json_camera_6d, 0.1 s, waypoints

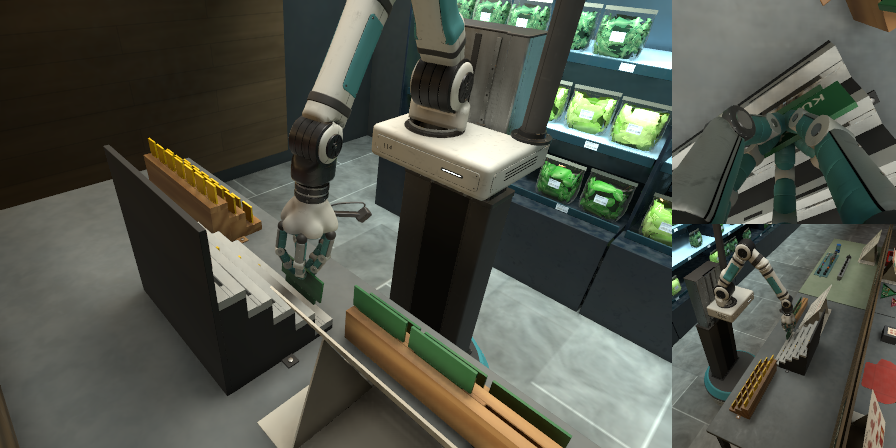R -58 82 823, -10 87 49, -73 26 -63, 13, tips 0 -9 145, 10 -3 149, 8 14 146, -9 14 146, -11 -3 147. Base. Camera 627, 3 -84 -55
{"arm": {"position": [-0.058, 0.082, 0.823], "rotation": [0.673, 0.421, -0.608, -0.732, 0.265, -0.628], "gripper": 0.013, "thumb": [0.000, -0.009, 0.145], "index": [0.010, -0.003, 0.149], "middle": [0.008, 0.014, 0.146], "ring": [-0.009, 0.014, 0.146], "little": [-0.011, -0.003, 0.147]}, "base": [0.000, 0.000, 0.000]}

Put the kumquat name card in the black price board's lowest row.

{"arm": {"position": [-0.062, 0.097, 0.829], "rotation": [0.674, 0.422, -0.607, -0.731, 0.259, -0.631], "gripper": 0.000, "thumb": [0.000, -0.007, 0.144], "index": [0.005, 0.003, 0.145], "middle": [0.006, 0.008, 0.144], "ring": [-0.007, 0.009, 0.144], "little": [-0.007, 0.001, 0.144]}, "base": [0.000, 0.000, 0.000]}
